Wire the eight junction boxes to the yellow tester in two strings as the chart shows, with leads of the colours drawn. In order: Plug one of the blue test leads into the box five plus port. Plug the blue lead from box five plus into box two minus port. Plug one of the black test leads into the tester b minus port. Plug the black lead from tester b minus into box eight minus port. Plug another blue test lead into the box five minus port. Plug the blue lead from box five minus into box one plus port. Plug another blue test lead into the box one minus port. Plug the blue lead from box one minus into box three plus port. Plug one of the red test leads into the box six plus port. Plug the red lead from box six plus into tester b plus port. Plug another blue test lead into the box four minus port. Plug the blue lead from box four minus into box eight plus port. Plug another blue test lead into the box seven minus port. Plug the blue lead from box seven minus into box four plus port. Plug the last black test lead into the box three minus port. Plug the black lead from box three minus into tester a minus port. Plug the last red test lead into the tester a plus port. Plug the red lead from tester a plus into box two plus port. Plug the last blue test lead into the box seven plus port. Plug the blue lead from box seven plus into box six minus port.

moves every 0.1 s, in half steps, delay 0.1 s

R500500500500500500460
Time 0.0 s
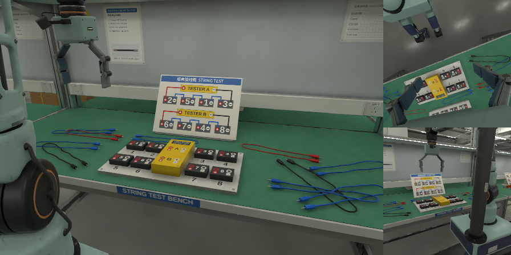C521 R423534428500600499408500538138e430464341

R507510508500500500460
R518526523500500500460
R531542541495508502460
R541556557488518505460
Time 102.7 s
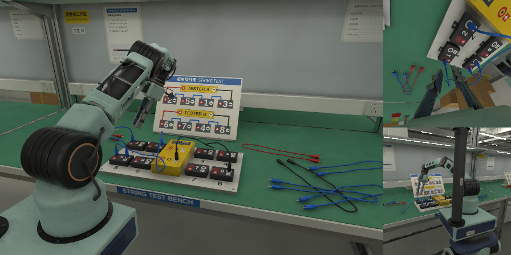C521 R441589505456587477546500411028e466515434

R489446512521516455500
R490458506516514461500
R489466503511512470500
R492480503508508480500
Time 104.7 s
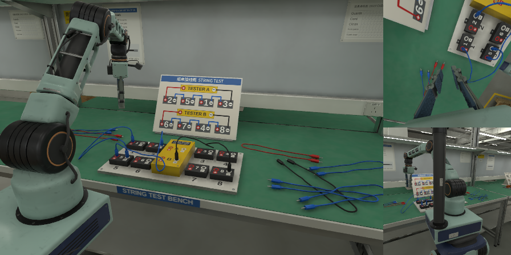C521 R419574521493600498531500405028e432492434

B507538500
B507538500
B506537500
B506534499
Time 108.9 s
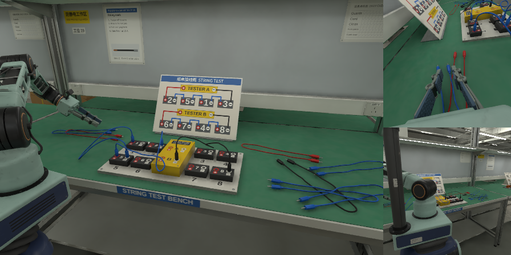C521 R379607545582557498498500400028e349528472

R540536496
R529536497
R521532499
R513524500
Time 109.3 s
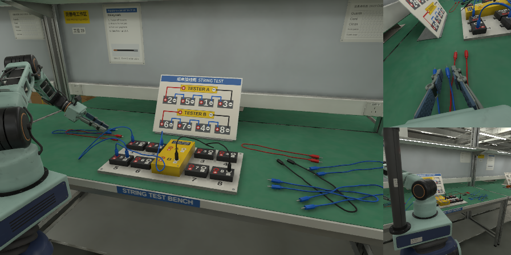C521 R387615545582557498498500400028e352528474

R509520500
R504512500500498500500
hold
R502510501499500502472
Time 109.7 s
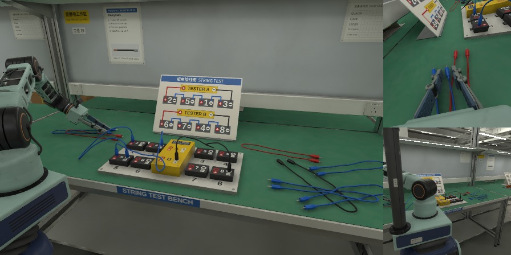C521 R388617545582557499498500400028e352530474

hold
hold
hold
hold
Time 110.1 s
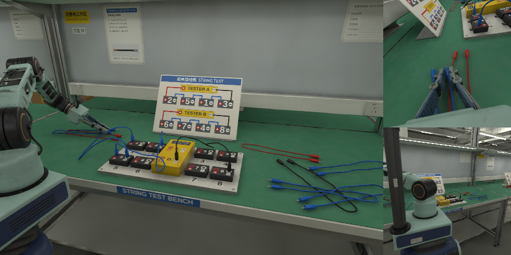C521 R389617544582557498498499400012e352530475

hold
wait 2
R500480500
R503446499502500505500
R513408491501502516500
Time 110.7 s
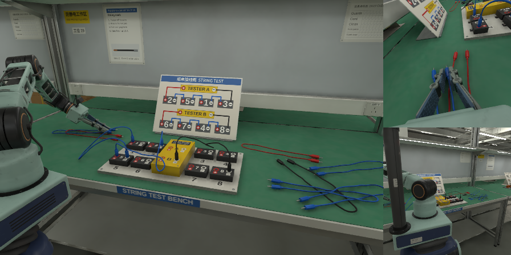C521 R389614544582557498498500400012e353529474

R523388482500506531500
R532382478501508546500
R538388474503510555500
R549394466503510560500
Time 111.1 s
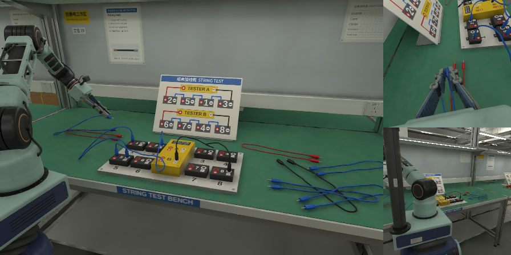C521 R394591541564577497495501400012e364504466

R560404457505510561500
R574432443505512561500
R585456431505512561500
R594482427507510560500
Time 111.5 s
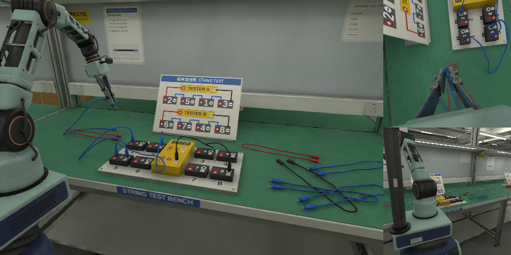C521 R408573531524597497486500401012e387484450

R596496423508510558500
R597506420510510559500
R596510421512510560500
R594520422513510558500
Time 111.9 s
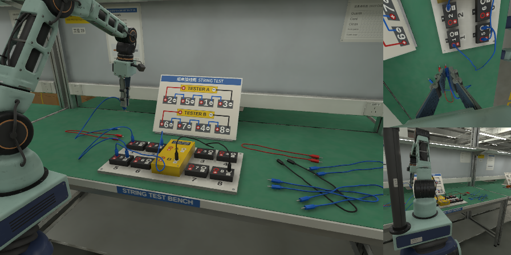C521 R428572514481598505479500402012e407477434

R587536427512508556500
R570564442509506543500
R553592458508504529500
R528598476503502515500
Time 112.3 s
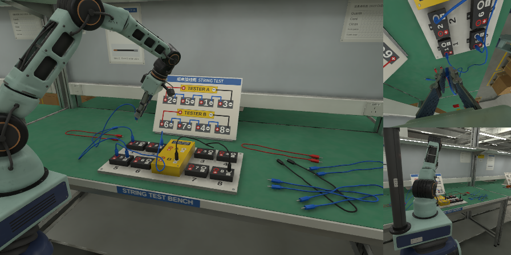C521 R446582500448584515473500404012e429485428

R513588488
R502564496
R499542497
R501520498
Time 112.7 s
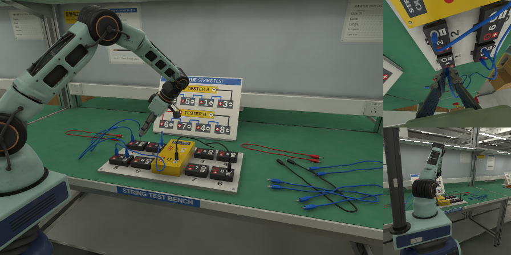C521 R448599498444581516473500404012e439494430

R502508501
R500502500
hold
hold
hold
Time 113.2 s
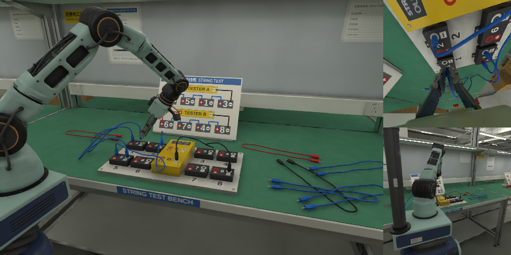C521 R448601498444582516473500404012e440495430

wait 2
R500504504
R501510507
R500512504
R502512501
